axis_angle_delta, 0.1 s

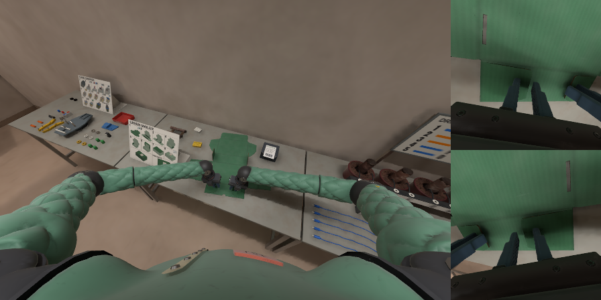R 568 -51 28, 4 27 -96, -16 -95 -28, 27. L 588 62 27, -4 -26 -96, -17 -95 26, 22. Base. Head 0 50. Camera 137 0 937, 64 0 -77, 0 -100 0

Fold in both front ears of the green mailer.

right position: 0.1 0.0 -0.5; rotation: -0.32 0.95 -0.01 0.1; gripper: 2.2
left position: -0.1 -0.1 -0.7; rotation: -0.99 0.10 0.00 0.5; gripper: 2.2
base: 0.0 0.0 0.0
head: 0.1 0.0
